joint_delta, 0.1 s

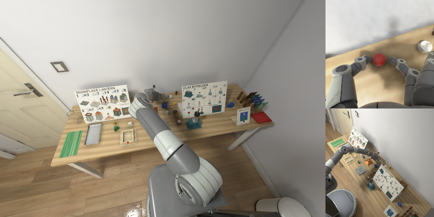R joints -29 83 -42 62 -136 -16 -65, 898 17 806, 59 -27 -77, -41 -91 0, 52, tips 0 -39 176, 30 125 157, 0 37 178, -30 125 157. Torso joints 833. Camera 15 140 1698, 62 -14 -77, -22 -98 0

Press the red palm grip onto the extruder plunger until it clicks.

R500500500500500500500494t500506500i500500501m500496501r500500500
